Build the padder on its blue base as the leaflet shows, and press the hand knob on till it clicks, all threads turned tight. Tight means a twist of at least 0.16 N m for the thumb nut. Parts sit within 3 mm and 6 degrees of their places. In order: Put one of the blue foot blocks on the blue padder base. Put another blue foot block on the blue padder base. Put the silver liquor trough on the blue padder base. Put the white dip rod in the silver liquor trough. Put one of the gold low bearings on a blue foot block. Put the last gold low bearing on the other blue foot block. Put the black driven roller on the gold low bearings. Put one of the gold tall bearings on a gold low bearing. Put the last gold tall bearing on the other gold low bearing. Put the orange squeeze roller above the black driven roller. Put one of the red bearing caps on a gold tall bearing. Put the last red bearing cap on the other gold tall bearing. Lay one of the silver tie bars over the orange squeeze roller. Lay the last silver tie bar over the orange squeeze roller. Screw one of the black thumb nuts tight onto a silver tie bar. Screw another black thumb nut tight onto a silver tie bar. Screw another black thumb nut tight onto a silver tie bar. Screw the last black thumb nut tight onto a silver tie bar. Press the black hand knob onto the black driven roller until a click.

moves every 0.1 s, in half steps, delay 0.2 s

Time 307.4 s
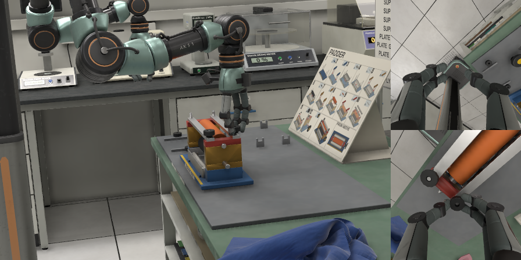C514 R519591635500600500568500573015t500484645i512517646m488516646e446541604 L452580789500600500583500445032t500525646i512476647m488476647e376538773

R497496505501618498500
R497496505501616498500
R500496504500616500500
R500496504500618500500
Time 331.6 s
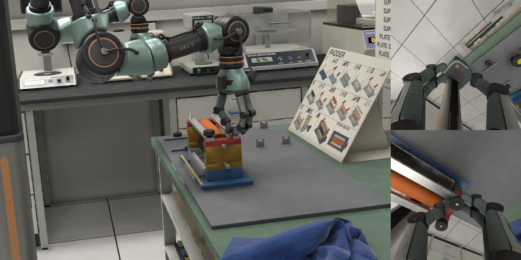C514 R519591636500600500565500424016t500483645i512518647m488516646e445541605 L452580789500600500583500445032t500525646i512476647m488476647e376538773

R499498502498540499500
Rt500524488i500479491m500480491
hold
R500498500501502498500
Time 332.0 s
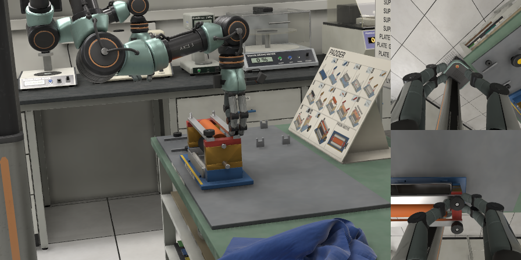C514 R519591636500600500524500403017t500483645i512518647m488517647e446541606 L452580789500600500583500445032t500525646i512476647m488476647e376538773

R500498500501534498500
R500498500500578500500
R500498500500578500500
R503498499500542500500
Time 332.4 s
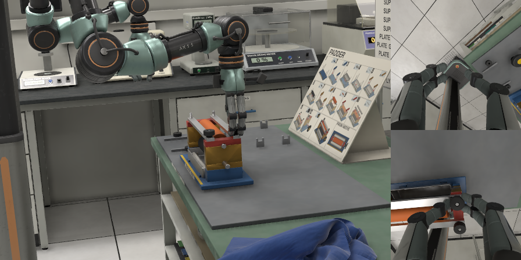C514 R519591636500600500498500400017t500483645i512518647m488517647e446541606 L452580789500600500583500445032t500525646i512476647m488476647e376538773

R501498498
hold
hold
R501496498500530500500
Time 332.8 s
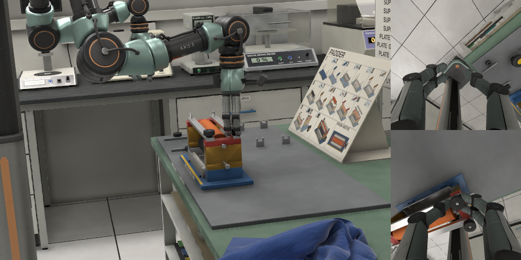C514 R519591636500600500480500402016t500483645i512518647m488516646e446541606 L452580789500600500583500445032t500525646i512476647m488476647e376538773

R501496498500576500500
R500498500500582500500
R496498500500544500500i500483493
Ri500485493m500477490
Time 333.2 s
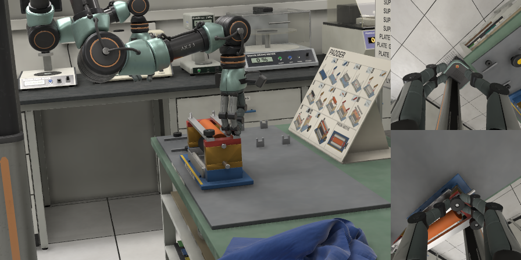C514 R520591636500600500450500414015t500484645i512515646m488518646e446541606 L452580789500600500583500445032t500525646i512476647m488476647e376538773

R492496502500504500500
hold
hold
R492496502500522500500i500487494m500476490
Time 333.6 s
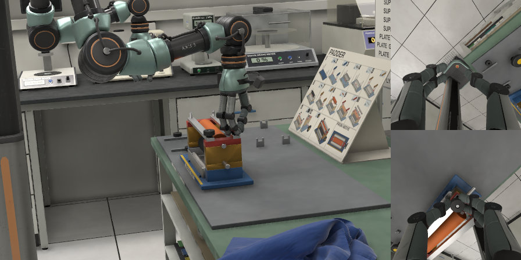C514 R520591636500600500440500420015t500484645i512513646m488519646e446541605 L452580789500600500583500445032t500525646i512476647m488476647e376538773

R492496502500540500500
R491496504500532500500
Ri500490496m500475490
hold
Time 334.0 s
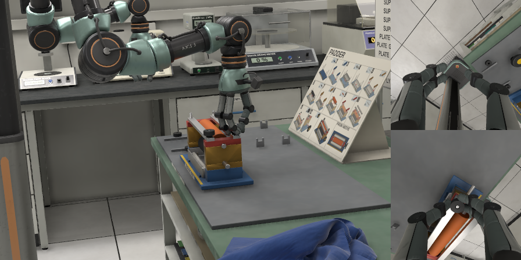C514 R520592635500600499426500433013t500484645i512510645m488519646e446541605 L453580789500600500583500445032t500525646i512476647m488476647e376538773

hold
Rt500512495i500496498m500487496 L491512525500490500500t500505500i500496500m500495500
Rt500499500i500500499m500499500 L488526550500480500500
R491494509t500498500i500502500m500501500 L483538571498472499500i500496500
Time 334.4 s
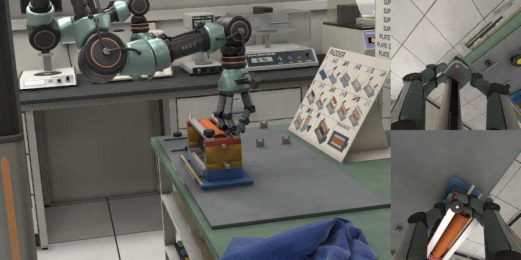C514 R520592635501600499425500433013t500484645i512510645m488519647e446541605 L452580789500600500584500445032t500525646i512475647m488476647e376538773

R492488507t500498500i500503500m500502500 L483542584499468497500
R492470507t500497500i500504500m500503500 L481546592501464498500
R493450505t500492500i500511500m500507500 L481546592500464500500
R497444501t500492500i500512499 L480548590500464500500
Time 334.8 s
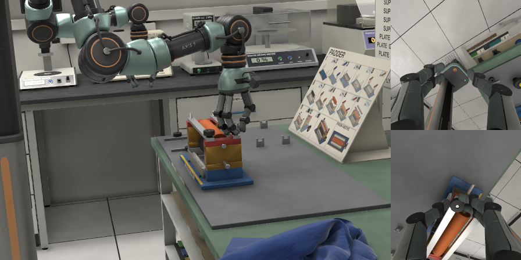C514 R520590635500600499425500434019t500481645i512514646m488522647e446541605 L450588804500600500593500464042t500530646i512471647m488471647e373532782

R501454494i500510500m500503499 L482546586501464498500
R504474493 L485544584501466498500
Ri500501501m500499500 L485542581503466499500
R499498497 L486534566503472499500
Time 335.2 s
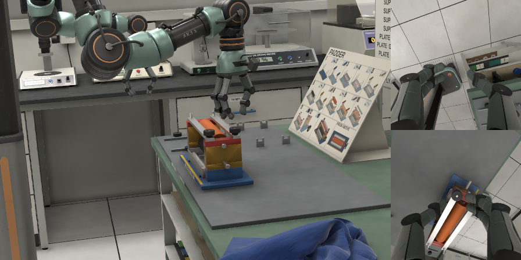C514 R520580636501600500425500433035t500473645i512525646m488527647e449540603 L445599824500600499600500490042t500530646i512471647m488471647e374528789

L488526550502480501500
L493512526502490501500
hold
hold
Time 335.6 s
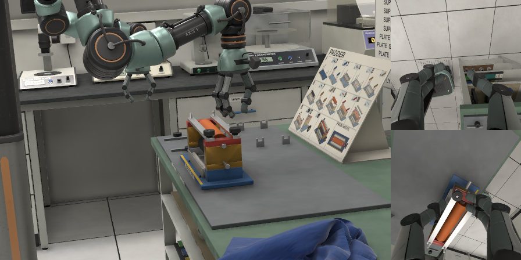C514 R520580635500600500425500433036t500473645i512526647m488527647e450539602 L443606837500600499600500508042t500530646i512471647m488471647e381527791

L499498497501500498500
hold
R498500499 L498498499
hold
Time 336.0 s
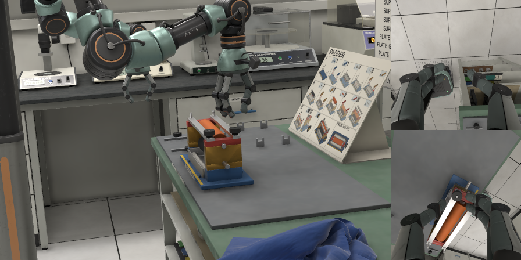C514 R520580635500600500425500433036t500473645i512526647m488526647e450539602 L443606837500600500600500509042t500530646i512471647m488471647e381527791

hold
hold
L500498500
hold
R499500497
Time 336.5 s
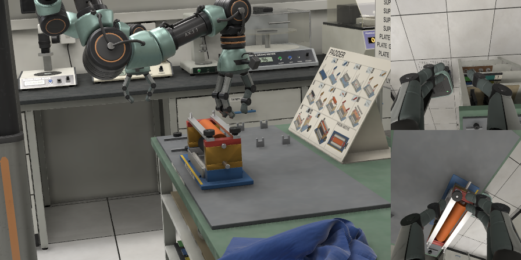C514 R520580635500600500425500433036t500473645i512526647m488526647e450539602 L443606837500600500600500509042t500530646i512471647m488471647e381527791

hold
hold
B500497499
B499488496
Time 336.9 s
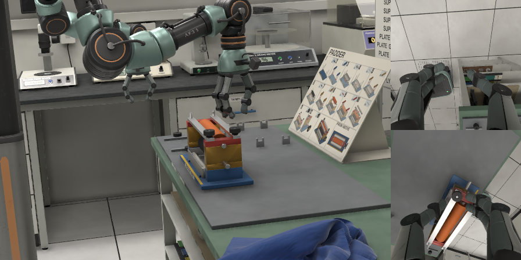C514 R520580635500600500425500433036t500473645i512526647m488526647e450539602 L443606837500600500600500509042t500530646i512471647m488471647e381527791

B497476492
B496463488
B495452485
B494445482
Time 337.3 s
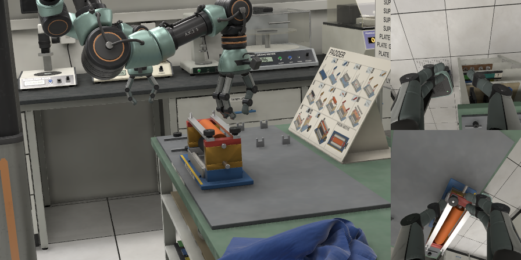C514 R521580628500600499424500435036t500473645i512526647m488526647e450539597 L447607831500600499600500507042t500530646i512471647m488471647e384527787

R498500495 B492438480
B492435479
B492436479
B492437479
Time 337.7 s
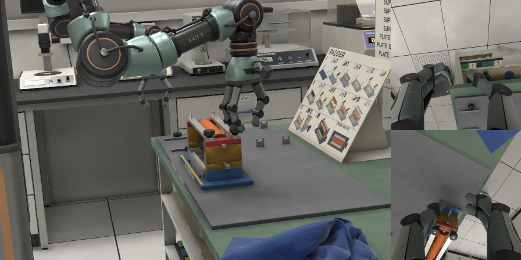C514 R524580596500600500421500439036t500473645i512526647m488526647e451539571 L461606803500600500600500502042t500530646i512471647m488471647e394527765

B493443481
B495452484
B496461487
B497471491
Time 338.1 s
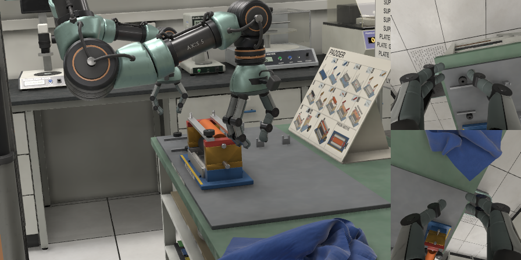C514 R525580563500600500418500443036t500473645i512526647m488526647e450539543 L474606773500600500600500496042t500530646i512471647m488471647e406527739

B498484495
hold
hold
hold
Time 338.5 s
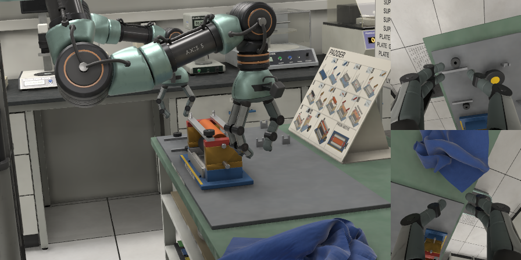C514 R525580549500600500416500445036t500473645i512526647m488526647e450539529 L479606761500600500600500494042t500530646i512471647m488471647e411527726

hold
hold
hold
L499516490
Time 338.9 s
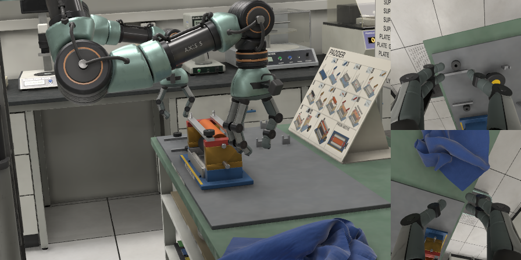C514 R524580551500600499416500445036t500473645i512526647m488526647e450539529 L479607762500600500600500494042t500530646i512471647m488471647e411527726

L499538490
L499554490500502500500
L500556496
L499546497502500501500
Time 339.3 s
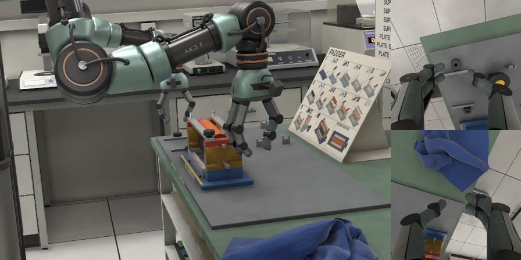C514 R524580550500600500416500445036t500473645i512526647m488526647e450539529 L479613760500600500600500493042t500530646i512471647m488471647e413529723

L499530497
L497516496
L498508499
hold
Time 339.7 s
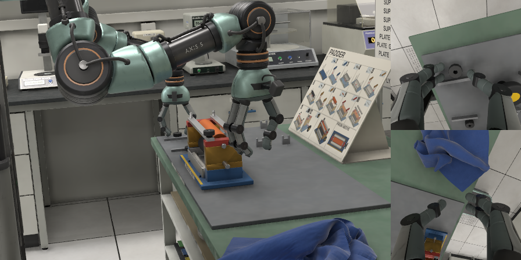C514 R524580551500600500416500445036t500473645i512526647m488526647e450539529 L479621760499600500600501493042t500530646i512471647m488471647e417531720

L498500499
hold
hold
L498500499t500495500i500505500m500504500
L499500502t500494500i500506500m500505500
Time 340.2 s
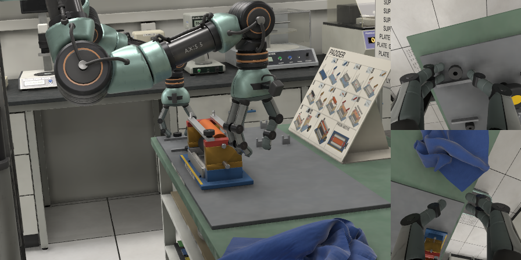C514 R524580551500600500416500445036t500473645i512526647m488526647e450539529 L479622760500600500600500493042t500530646i512471647m488471647e418531720

Lt500494500m500505500
Lt500494500i500506500m500505500
Lt500494500i500506500m500505500
L498498499t500494500i500506500m500505500
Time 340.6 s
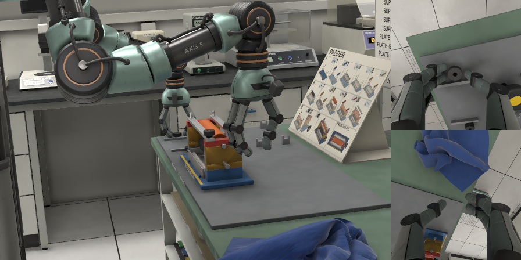C514 R524580551500600500416500445036t500473645i512526647m488526647e450539529 L479622761500600500600500493031t500524646i512476647m488476647e419531720

Lt500494500i500506500m500505500
Lt500494500i500506500m500505500
Lt500495498i500504499m500503499
Lt500486493i500511495m500510496
